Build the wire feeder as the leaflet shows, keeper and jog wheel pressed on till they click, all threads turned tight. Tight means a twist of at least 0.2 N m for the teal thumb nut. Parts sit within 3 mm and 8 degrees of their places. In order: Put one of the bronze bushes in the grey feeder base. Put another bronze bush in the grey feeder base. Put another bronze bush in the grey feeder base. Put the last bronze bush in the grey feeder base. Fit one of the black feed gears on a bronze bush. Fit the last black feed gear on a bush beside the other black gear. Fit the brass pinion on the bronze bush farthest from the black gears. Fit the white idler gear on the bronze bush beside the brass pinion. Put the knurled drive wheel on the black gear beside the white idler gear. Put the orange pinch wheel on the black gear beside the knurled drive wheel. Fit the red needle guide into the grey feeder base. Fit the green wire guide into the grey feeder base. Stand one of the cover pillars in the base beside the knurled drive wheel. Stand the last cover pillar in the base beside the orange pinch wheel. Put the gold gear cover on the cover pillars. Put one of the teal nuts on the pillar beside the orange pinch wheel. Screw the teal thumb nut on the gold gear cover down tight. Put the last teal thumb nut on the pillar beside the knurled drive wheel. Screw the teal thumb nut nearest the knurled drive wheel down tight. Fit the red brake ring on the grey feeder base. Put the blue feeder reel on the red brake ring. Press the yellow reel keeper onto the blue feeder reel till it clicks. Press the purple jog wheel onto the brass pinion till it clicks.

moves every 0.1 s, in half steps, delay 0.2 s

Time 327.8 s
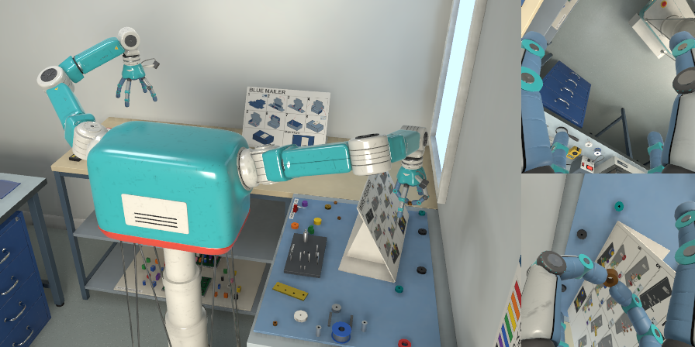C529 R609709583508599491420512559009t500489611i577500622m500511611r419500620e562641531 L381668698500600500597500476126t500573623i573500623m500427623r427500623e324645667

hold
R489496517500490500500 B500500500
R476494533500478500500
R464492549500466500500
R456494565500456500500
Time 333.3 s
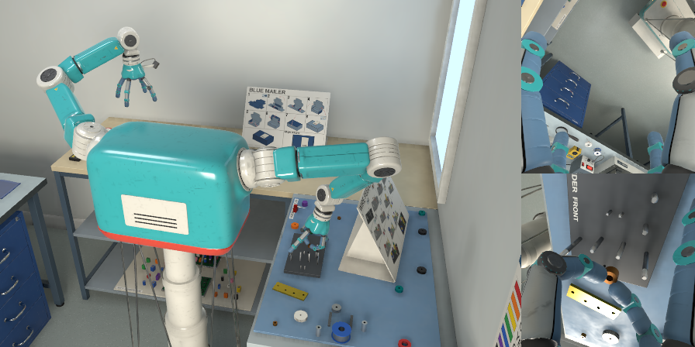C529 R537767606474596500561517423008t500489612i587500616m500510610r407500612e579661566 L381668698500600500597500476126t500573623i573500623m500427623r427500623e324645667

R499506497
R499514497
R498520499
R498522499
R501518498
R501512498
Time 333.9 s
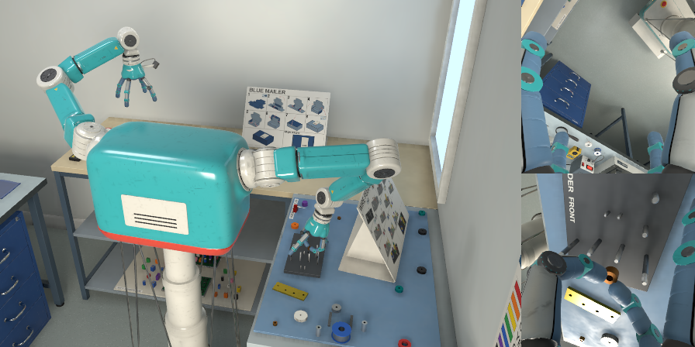C529 R537771606474596500561517423008t500489612i587500616m500510610r407500612e579664568 L381668698500600500597500476126t500573623i573500623m500427623r427500623e324645667

R501508498
R499508497
R498510499
R500512500
R501516498
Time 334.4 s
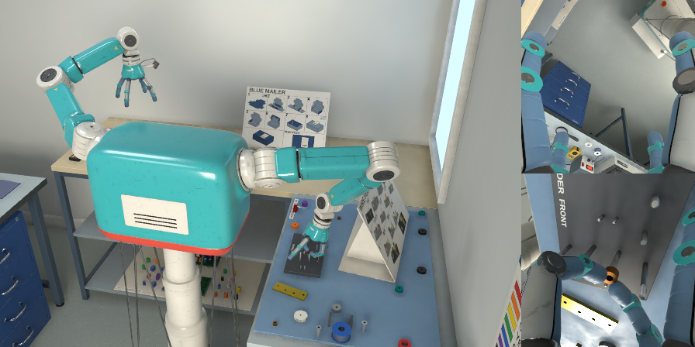C529 R537775606474596501561517423008t500489612i587500616m500510610r407500612e579667570 L381668698500600500597500476126t500573623i573500623m500427623r427500623e324645667

R499520497
R499524497
R501526498
R499520497i503500498r498500498
R499512497i503500498
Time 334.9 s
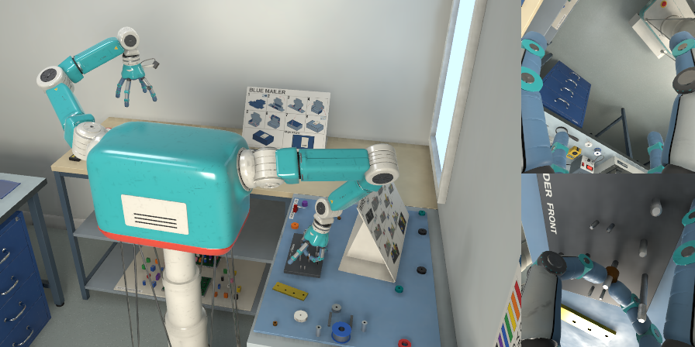C529 R537781606474597501561517423008t500489612i589500615m500510610r407500612e579672573 L381669698500600500597500476126t500573623i573500623m500427623r427500623e324645667

R499506497
R499504497i502500498
Ri502500498
hold
hold
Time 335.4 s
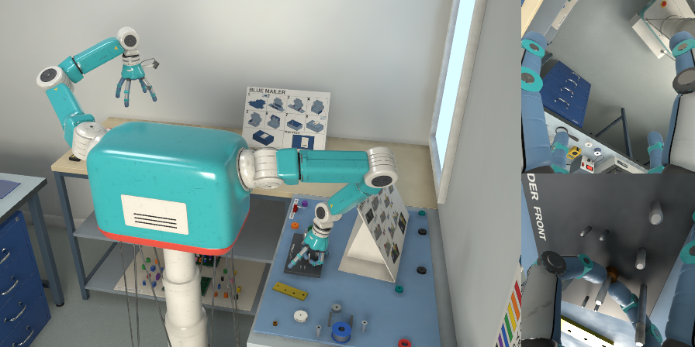C529 R537783606474597501561517423008t500489612i591500613m500510610r408500612e579673573 L381668698500600500597500476126t500573623i573500623m500427623r427500623e324645667

Rt500504497i501500499m500495497r499500499
Rt500500501i501500500m500499500r499500500
Rt500498500m500502500
Rt500497500m500503500r499500499
Rt500495500i502500499m500505500r500500501
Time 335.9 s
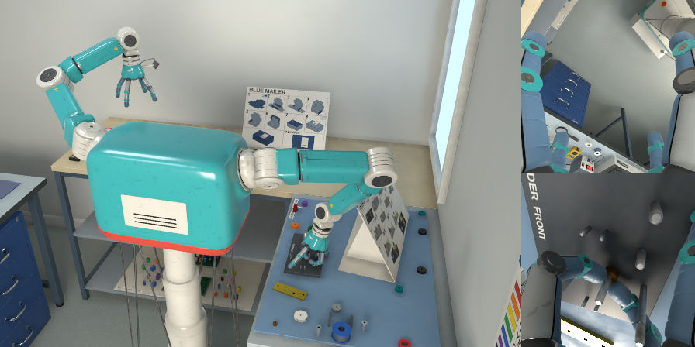C529 R537783606474597501561517423009t500488612i592500612m500510610r409500613e579673573 L381669698500600500597500476126t500573623i573500623m500427623r427500623e324645667

Rt500493500i502500499m500507501r499500500
Rr498500498
Rt500497500i502500499r497500497
Ri502500498r496500497
Ri502500498m500501500
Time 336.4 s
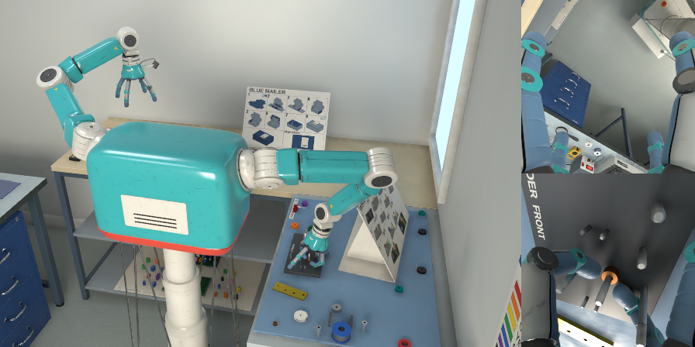C529 R537784606474597501561517423023t500481612i593500611m500517611r407500612e579673573 L381668698500600500597500476126t500573623i573500623m500427623r427500623e324645667

R500498500t500501499i506500495
Ri504500496
R500490500i504500496
R500478500i503500497e501482498
R498460499i503500498e499468493
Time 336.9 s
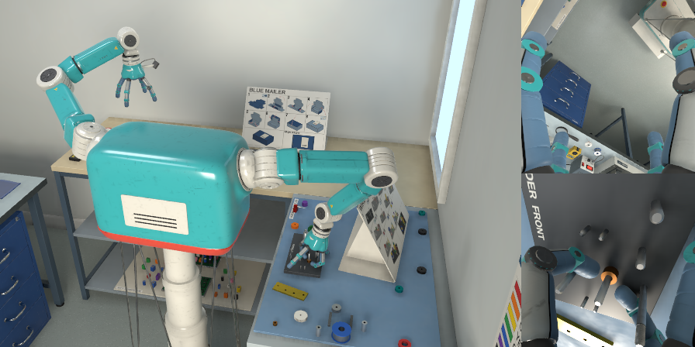C529 R537783606474597501561517423024t500481611i595500609m500518611r404500609e579673573 L381668698500600500597500476126t500573623i573500623m500427623r427500623e324645667

R498440499
R508438515500498500500i500500499
R523454543500494496500
R537478568500492491500
R545502584499492488500i500500501
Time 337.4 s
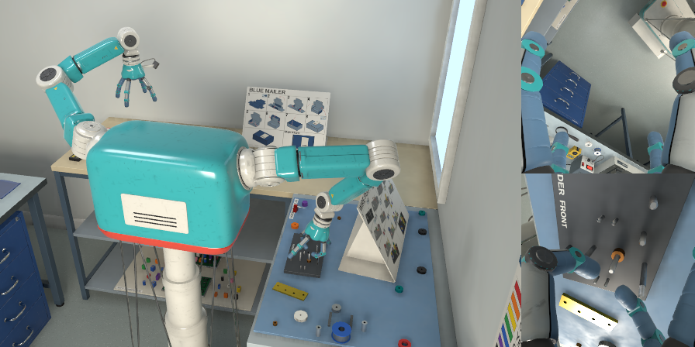C529 R539770611475597500563516424024t500482611i596500608m500518611r404500609e579664570 L381668698500600500597500476126t500573623i573500623m500427623r427500623e324644667

R549514588499494488500i499500501
R549514588500502487500i500500501
R548512590501508485500e491524561
R548510592501510485500i502500498e488520563
R546510591500510487500i502500498e484526562
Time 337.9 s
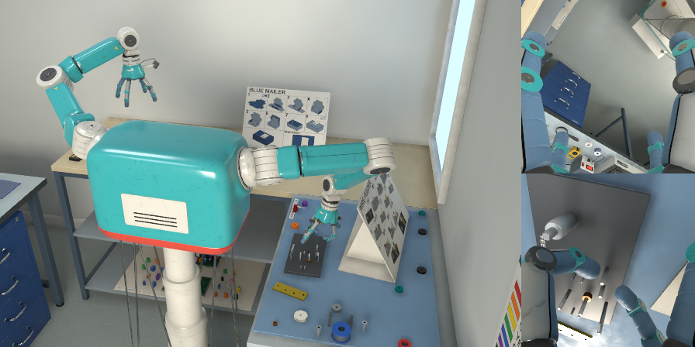C529 R551772632485599499566509425024t500482611i595500610m500518611r404500609e578670585 L381669698500600500597500476126t500573623i573500623m500427623r427500623e324644667

R546510591501506489500e480526566
R547510593500504491500i502500498e474530568
R547508593500502491500
R541508586502500492500
R539508578501500494500
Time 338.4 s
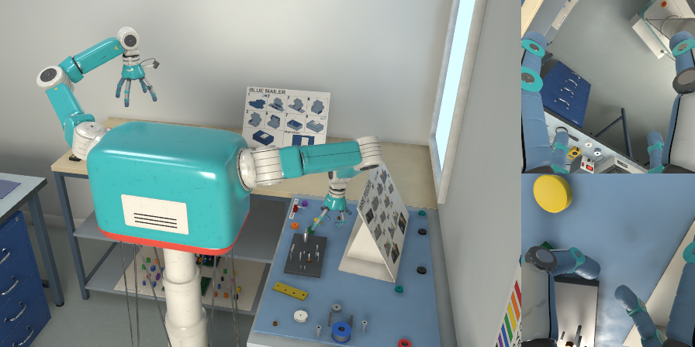C529 R564776658495600499561503421024t500482611i594500610m500518611r404500609e572678604 L381668698500600500597500476126t500573623i573500623m500427623r427500623e324645667

R533506562501500494500
R524502546
R515500528502500496500
R506500510
R502498501
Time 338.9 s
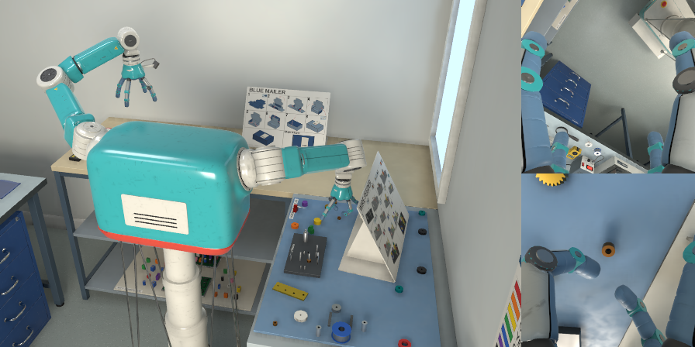C529 R573778676499600500561500421024t500482611i594500610m500518611r404500609e563686615 L381669698500600500597500476126t500573623i573500623m500427623r427500623e324645667

hold
hold
R496506498t500501500i502500498m500498499
R494518499t500504498i500500499m500494497r502500502
R492526498t500501499i502500498m500498499r500500499
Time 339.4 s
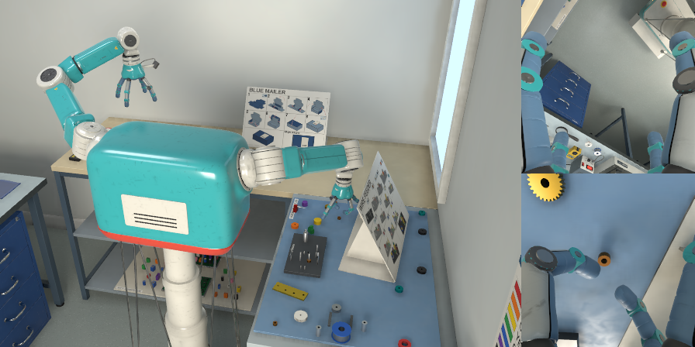C529 R573779677500600500561500421023t500482611i594500610m500518611r404500609e563687616 L381668698500600500597500476126t500573623i573500623m500427623r427500623e324645667

R494530499t500503499i501500499m500495498r501500501
R496524498t500499502i503500497m500502502r499500499
R499516497r497500497
R499510497r498500498
R500506500t500499500r498500498
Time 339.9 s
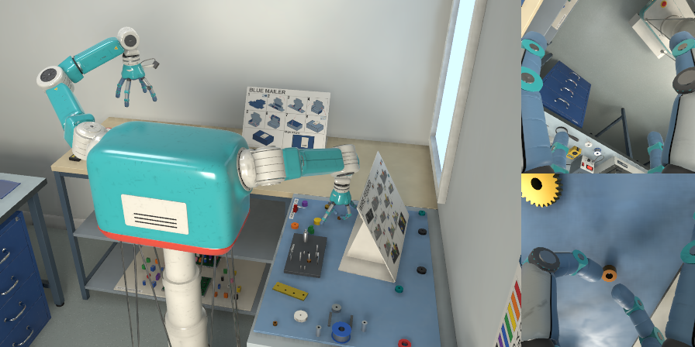C529 R572785677500600500561500421017t500484611i593500612m500515610r406500610e560692617 L381669698500600500597500476126t500573623i573500623m500427623r427500623e324645667

R500502500
Rr497500497
Ri502500498
Ri503500498
Rt500504500i504500496m500496500r498500498
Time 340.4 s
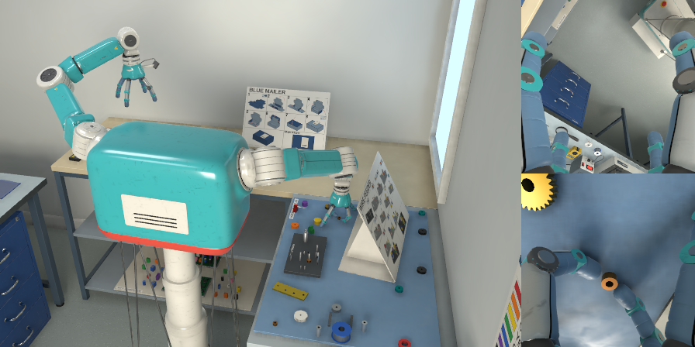C529 R572787677500600500561500421021t500483611i592500612m500517611r406500610e559693618 L381669698500600500597500476126t500573623i573500623m500427623r427500623e324645667

Rt500505500m500495500
Rt500505500m500495500
Rt500504500m500495500
Rt500501500i501500500m500499500
Rt500502498i499500501m500496497r498500499
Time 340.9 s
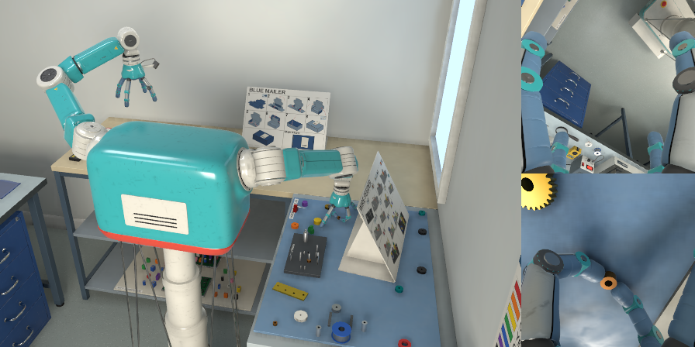C529 R572787677500600500561500421012t500488611i596500608m500512612r406500611e559693618 L381669698500600500597500476126t500573623i573500623m500427623r427500623e324645667

Rt500504496i497500503m500492494r501500501
Rt500506495i495500504m500489492r504500503
R499496497i495500504m500490493r505500504
R499488497t500506496i495500504r505500504
R499480497i495500504r505500504
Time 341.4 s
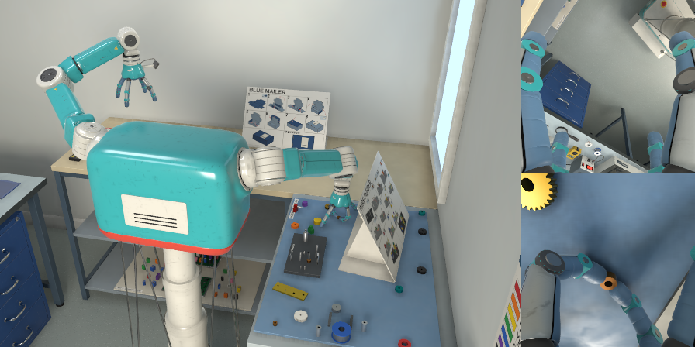C529 R572787677500600500561500421009t500489610i592500612m500511610r408500612e560693618 L381669698500600500597500476126t500573623i573500623m500427623r427500623e324645667

R496468494i495500504r506500504
R495458484500498500500i494500504
R482462455500494500500i494500504r503500502
R472474427500492500500i494500504r504500502
R464484408499492502500i494500503r504500502
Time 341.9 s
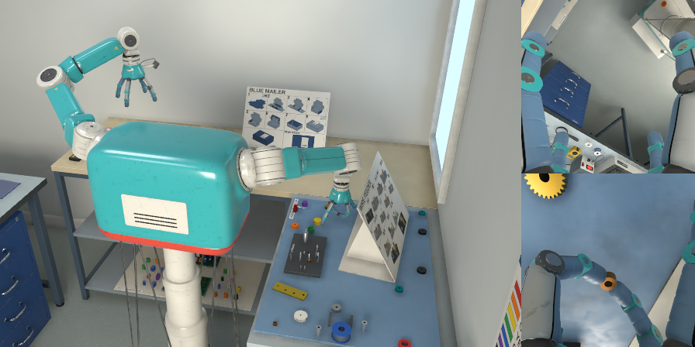C529 R571780674500600500562500422009t500489610i586500617m500511610r415500617e566685612 L381669698500600500597500476126t500573623i573500623m500427623r427500623e324645667

R460490403499494502500
R459488400499500502500r504500502
R458484402499506502500i497500502r504500502e524460445
R460478403499516502500
R460474403499522502500
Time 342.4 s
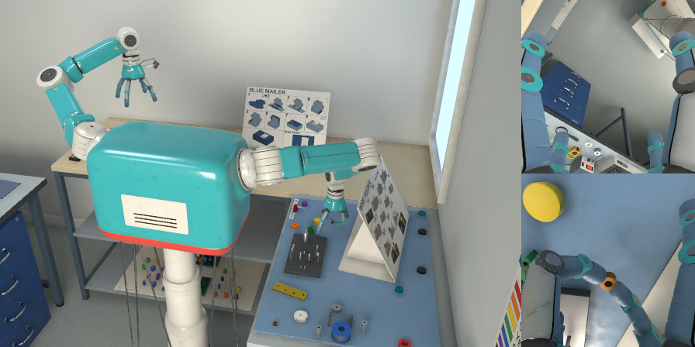C529 R560776647500600500564500423009t500489610i579500620m500511610r421500620e575673596 L381669698500600500597500476126t500573623i573500623m500427623r427500623e324645667

R458474402497522501500i499500500r503500501
R457472404497518501500
R460474416500510500500
R462476429i499500500
R469482446499498502500
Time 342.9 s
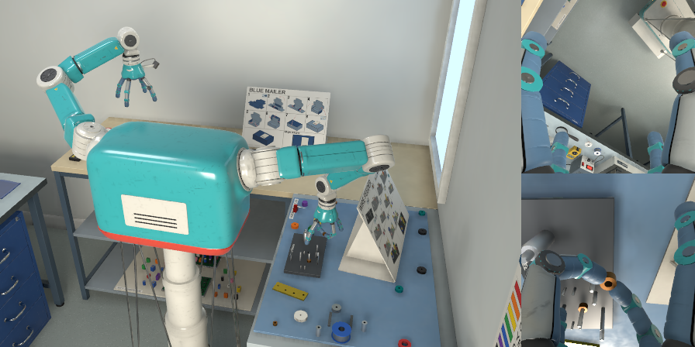C529 R550770623500600500551500414009t500489610i576500622m500511610r425500622e579665579 L381668698500600500597500476126t500573623i573500623m500427623r427500623e324645667

R478486464499496502500
R489492478
R496496491
hold
hold
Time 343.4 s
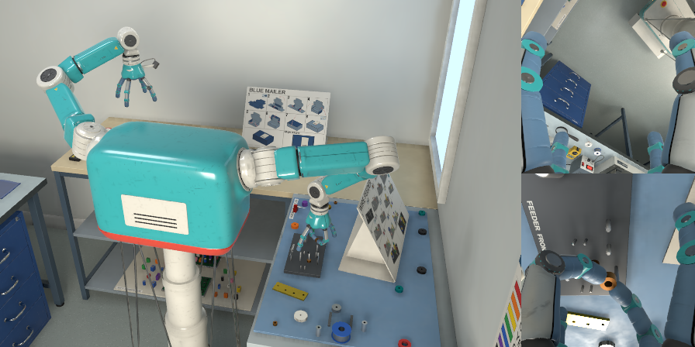C529 R544767613500600500552500415009t500489610i575500622m500511610r425500622e579663573 L381668698500600500597500476126t500573623i573500623m500427623r427500623e324645667

Ri507500497m500491494r494500497
Rr493500497
Ri507500496r493500496
Ri507500496r493500496
Ri507500496r493500496
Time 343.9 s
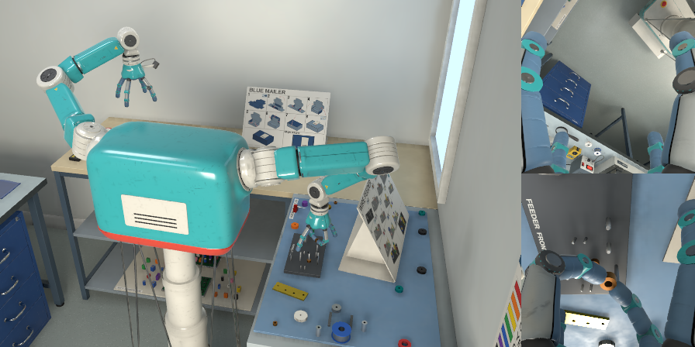C529 R544767613500600500552500415009t500489610i581500619m500511610r419500619e579663573 L381669698500600500597500476126t500573623i573500623m500427623r427500623e324645667

Ri507500496r493500496
Rr494500496
Ri502500498r495500496
hold
hold
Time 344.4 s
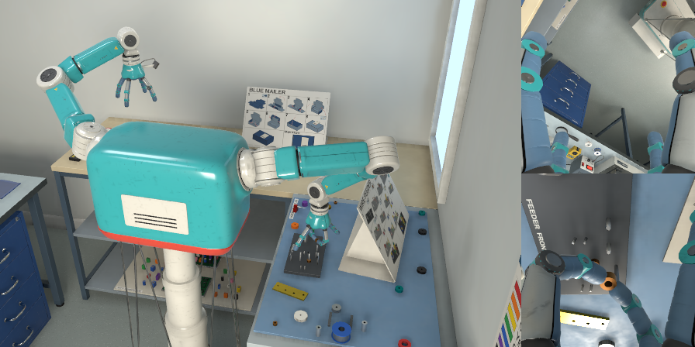C529 R544767613500600500552500415009t500489610i590500614m500511610r410500614e579663573 L381668698500600500597500476126t500573623i573500623m500427623r427500623e324645667

R500508500
R498518499
R499524497
R501528498e499518520
R501528498
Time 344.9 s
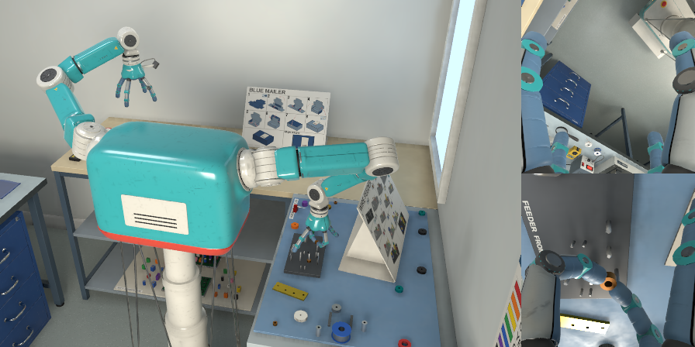C529 R544771613500600500552500415009t500489610i587500616m500511610r408500612e579666575 L381668698500600500597500476126t500573623i573500623m500427623r427500623e324645667

R500526500
R499522497
R499516497
R501510498
R500508500
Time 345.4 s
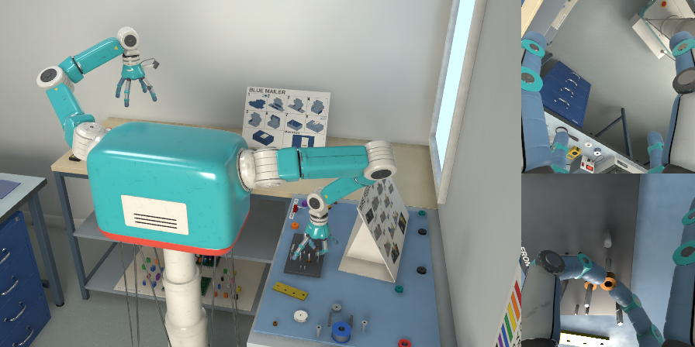C529 R544778613500600500552500415009t500489610i587500616m500511610r408500612e579670578 L381668698500600500597500476126t500573623i573500623m500427623r427500623e324645667

R498508499
R498510499
R501516498
R501520498
R499516497
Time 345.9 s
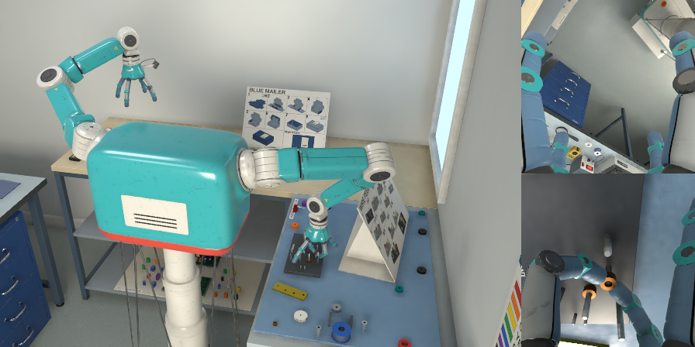C529 R544782613500600500552500415009t500489610i587500616m500511610r408500612e579673580 L381668698500600500597500476126t500573623i573500623m500427623r427500623e324645667

R501508498
R501504498
hold
R501500498
hold
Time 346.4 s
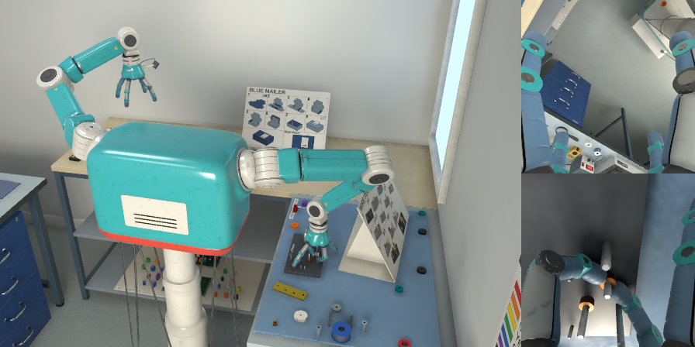C529 R544785613500600500552500415009t500489610i587500616m500511610r408500612e579675581 L381669698500600500597500476126t500573623i573500623m500427623r427500623e324645667

hold
Rt500503498i501500499m500495497r497500498
Rt500501500i501500500m500499500r501500500
Rt500498500m500501500r501500501
Rt500497500m500503500
Rt500496500m500504500
Rt500494501i503500498m500507501r499500499
Rt500494501i506500496m500507501r498500498
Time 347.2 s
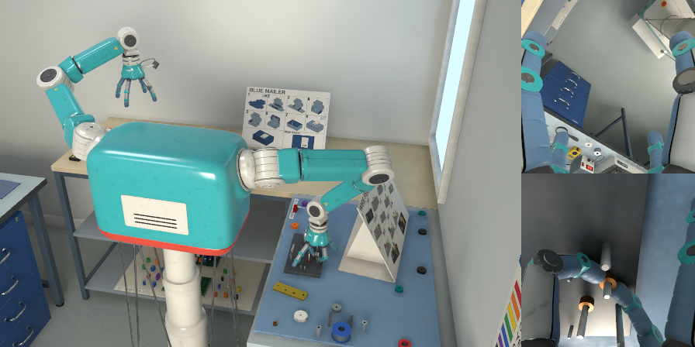C529 R544785613500600500552500415013t500486610i587500616m500512610r407500611e579675581 L381669698500600500597500476126t500573623i573500623m500427623r427500623e324645667

Rt500494502i507500495m500507502r497500497
Rt500495502m500506502
Ri504500497m500505502
Ri503500497
Rt500498501
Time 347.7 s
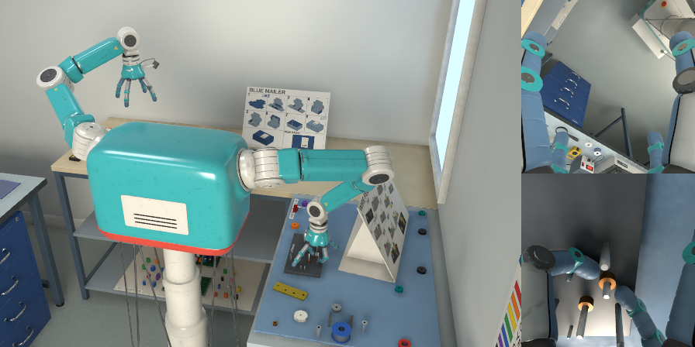C529 R544785613500600500552500415025t500480610i593500611m500519610r405500609e579675581 L381668698500600500597500476126t500573623i573500623m500427623r427500623e324645667

R498492499t500503500i501500499m500497499r500500501
R498480499t500506498i499500501m500492497r502500502
R504464500500502500500t500508496i497500503m500489494r505500504
R513446497500508500500t500499501i503500497m500501501r499500500
R506442501500518500500m500505503
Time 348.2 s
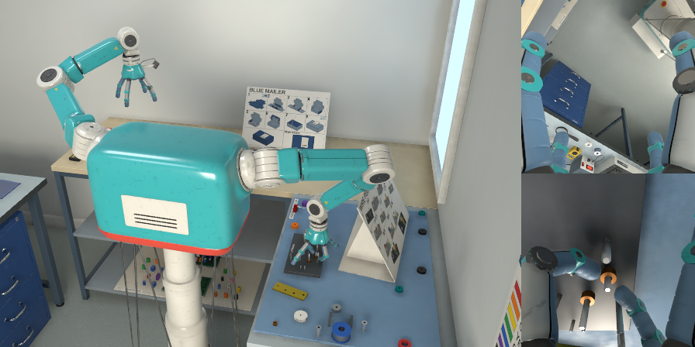C529 R545781613500600500552500414016t500485609i592500612m500514608r406500610e579672579 L381669698500600500597500476126t500573623i573500623m500427623r427500623e324645667

R490448506498528499500
R474456511498532499500e499482506
R462464512500534500500
R458478512500532500500
R458490508500530500500
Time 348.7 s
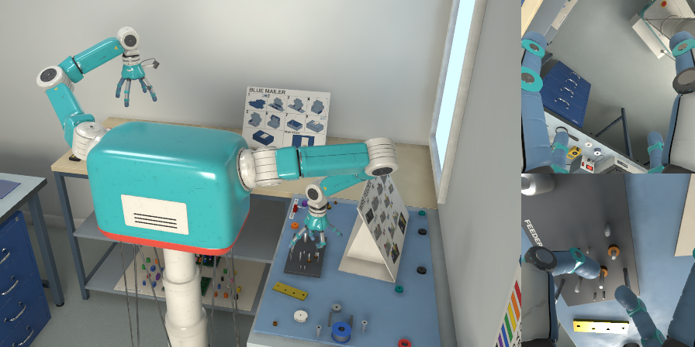C529 R541768615500600500529500404024t500481611i596500609m500518611r404500609e579665576 L381668698500600500597500476126t500573623i573500623m500427623r427500623e324645667

R462498503500524500500
R470504501500518500500
R479504501500512500500
hold
hold
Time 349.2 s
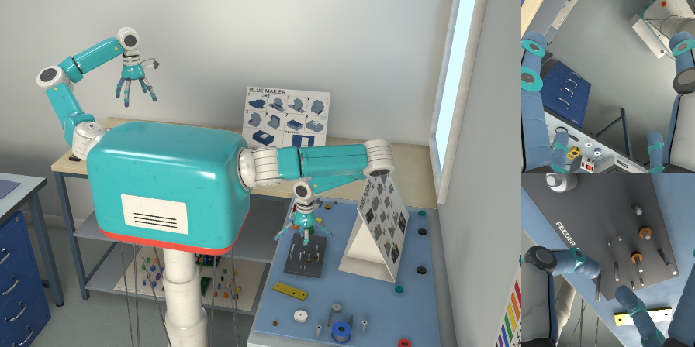C529 R531768616500600500508500400024t500481611i596500609m500519611r404500609e579670582 L381669698500600500597500476126t500573623i573500623m500427623r427500623e324645667

hold
B497500500
B490500501
B480500501
B470500502
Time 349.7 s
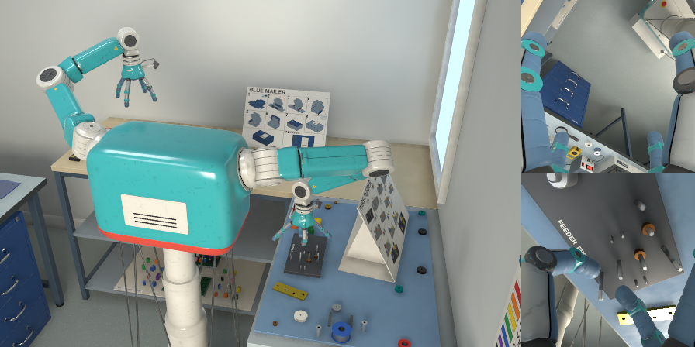C529 R531768615500600500508500400024t500481611i596500609m500519611r404500609e578670580 L381669697500600499597500476126t500573623i573500623m500427623r427500623e323645665

B460500503
B452500504
B445500505
B439500505
B436500505
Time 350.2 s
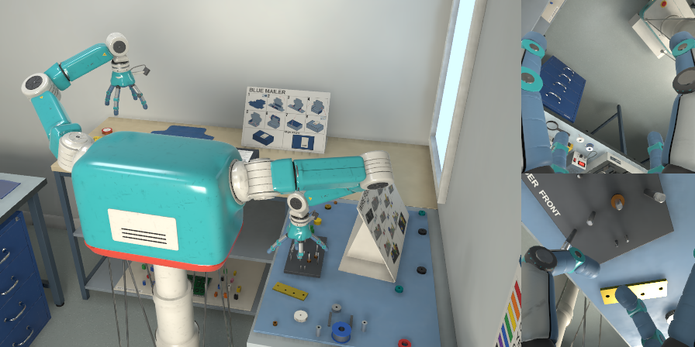C529 R525768593500600500508500400024t500481611i596500609m500519611r404500609e572670558 L374669674500600499597500477126t500573623i573500623m500427623r427500623e317645641

B434500506
B434500506
B437500505
B442500505
B448500505
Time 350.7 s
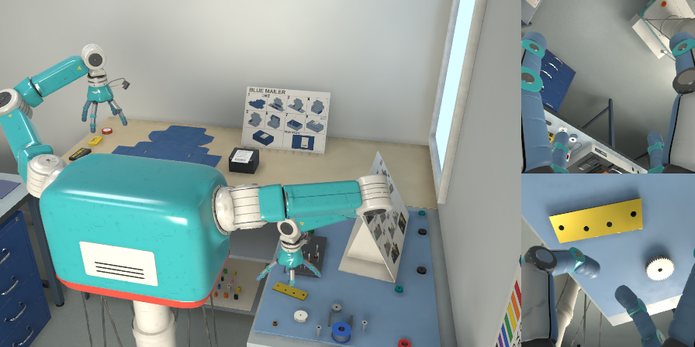C529 R517768559500600500510500400024t500481611i596500609m500519611r404500609e564670525 L365668638500600500598500478126t500573623i573500623m500427623r427500623e308645606

B455500505
B464500505
B474500505
B485500504
hold
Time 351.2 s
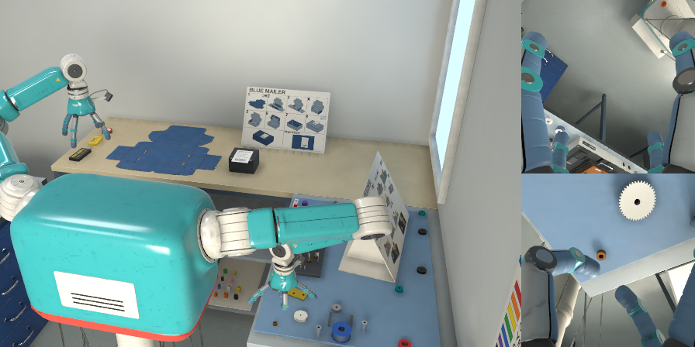C529 R511767537500600500511500401024t500481611i596500609m500519611r404500609e559670505 L359668615500600500598500479126t500573623i573500623m500427623r427500623e302645583

hold
hold
hold
hold
R499498497
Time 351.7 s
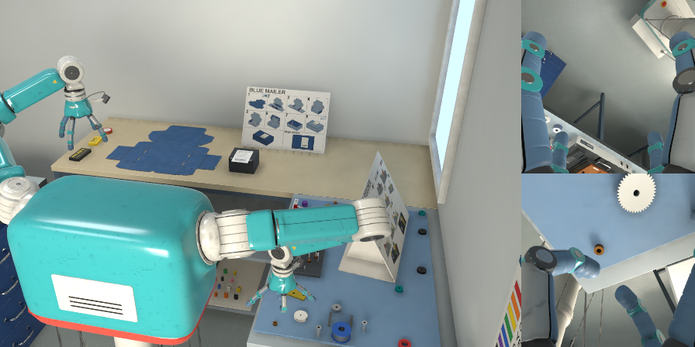C529 R511768537500600500511500401024t500481611i596500609m500519611r404500609e559670504 L358669614500600500598500479126t500573623i573500623m500427623r427500623e301645581

hold
hold
hold
hold
R493500496500506500500
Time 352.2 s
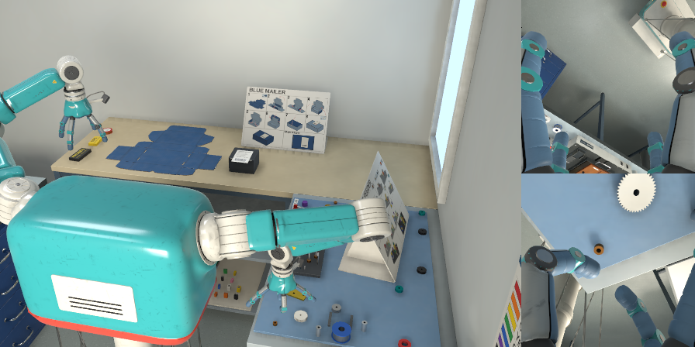C529 R511768537500600500511500401024t500481611i596500609m500519611r404500609e559671504 L358669614500600500598500479126t500573623i573500623m500427623r427500623e301645581

R486506497500512500500
R480522498500516500500
R478536499500522500500
R484538500501520498500
R489532499501514498500
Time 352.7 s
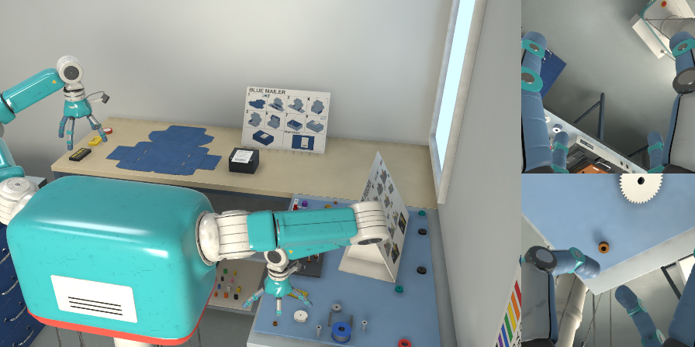C529 R506774537500600500497500400024t500481611i596500609m500519611r404500609e558677508 L358668614500600500598500479126t500573623i573500623m500427623r427500623e301645581

R496518500500508500500
R498504499
hold
hold
R503508499t500502499m500498499
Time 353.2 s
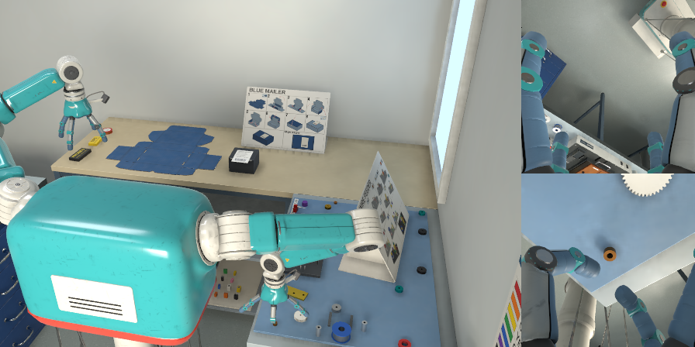C529 R506778537500600500492500400024t500481611i596500609m500519611r404500609e557681509 L358668614500600500598500479126t500573623i573500623m500427623r427500623e301645581

R503520499t500504498i497500502m500494497r503500502
R502530501t500502499i501500500m500498499r500500501
R502534501t500503499i498500502m500495498r502500502
R501528498t500499501i502500499m500502502r498500498
R501518498e495510509
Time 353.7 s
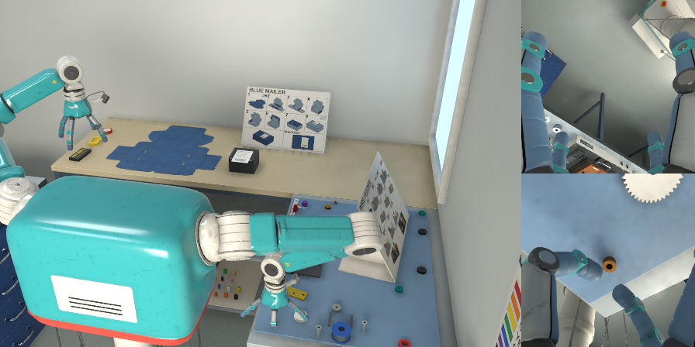C529 R506785538500600500492500400016t500485610i595500610m500514609r405500610e556686510 L358669614500600500598500479126t500573623i573500623m500427623r427500623e301645581

R500512500
R500506500r499500499
hold
hold
hold
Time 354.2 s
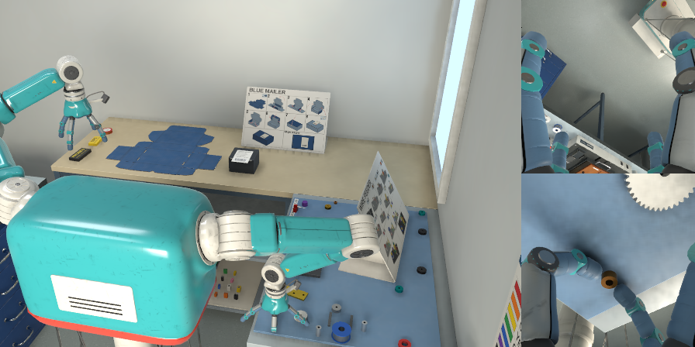C529 R506788538500600500492500400020t500483611i596500608m500517611r404500608e556687511 L358669614500600500598500479126t500573623i573500623m500427623r427500623e301644581

Rt500505500m500495500
hold
Rm500495500
Rt500504500m500495500
Rt500499500m500499499
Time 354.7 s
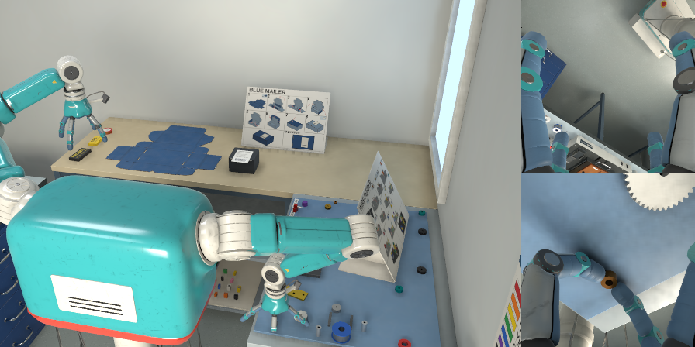C529 R506788538500600500492500400012t500488611i596500608m500513611r404500608e556687511 L358669614500600500598500479126t500573623i573500623m500427623r427500623e301644581

Rt500502498i499500501m500495496r501500501
Rt500505496i496500503m500492493r503500502
Rt500507495i494500505m500490493r505500504
R498496499t500506496m500492495r505500504
R498488499i495500504m500491495r505500504
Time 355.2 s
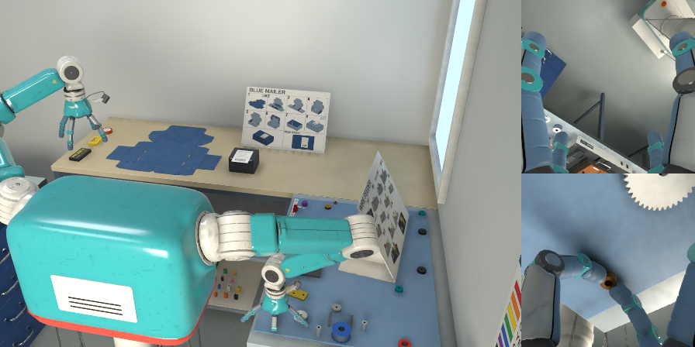C529 R506788538500600500492500400009t500489610i593500611m500511610r407500610e556687511 L358669614500600500598500479126t500573623i573500623m500427623r427500623e301644581

R501474503i495500504r505500504
R502460505500498500500i494500504r506500504
R507456524500496500500t500506496i494500504r506500504
R516462550500492500500r506500503
R526472574500490500500i495500503m500490494r505500503 L498498499
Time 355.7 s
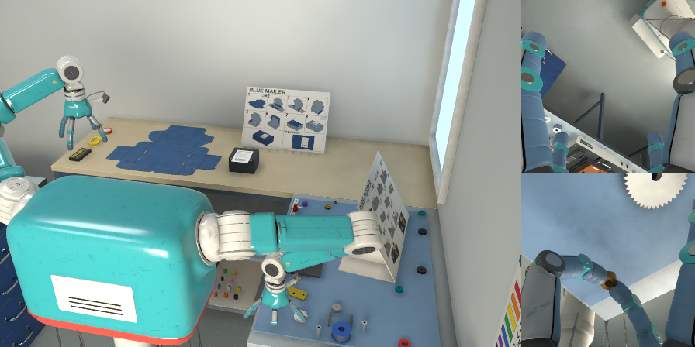C529 R507780540500600500493500400009t500489610i585500617m500511610r414500616e557682511 L358668614500600500598500479126t500573623i573500623m500427623r427500623e301644581

R531480588500488500500e490480538
R531482593500486500500r503500502e487482545
R530482594500482500500i498500501r504500502
R529482592503476499500
R526482585503470499500i498500501r504500502
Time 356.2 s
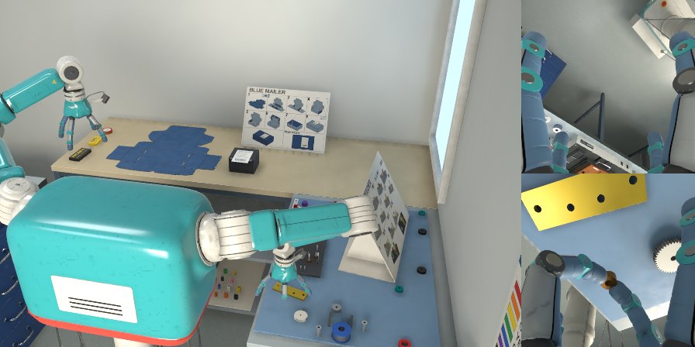C529 R515775564500600499506499400009t500489610i581500620m500511611r420500619e554677521 L358669614500600500598500479126t500573623i573500623m500427623r427500623e301645581

R524480577501466498500
R519482565500466500500
R518482558500466500500
R517482555501466498500
R520482563503468499500
